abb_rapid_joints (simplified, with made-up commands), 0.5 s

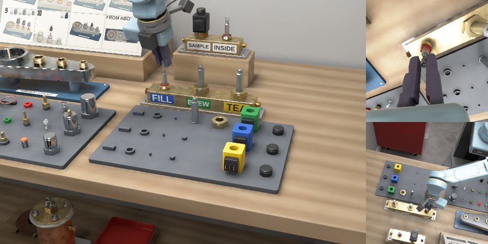R joints -3 69 -69 75 57 78 101, 668 -303 106, 30 -7 -95, -23 -97 0, 9. Torso joints 502. Camera -237 -680 496, 82 31 -49, 34 -94 -3
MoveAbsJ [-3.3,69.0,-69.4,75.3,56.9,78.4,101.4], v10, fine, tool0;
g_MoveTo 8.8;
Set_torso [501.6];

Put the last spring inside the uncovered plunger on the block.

MoveAbsJ [-3.1,69.8,-68.9,75.1,57.9,77.6,101.5], v30, fine, tool0;
g_MoveTo 6.4;
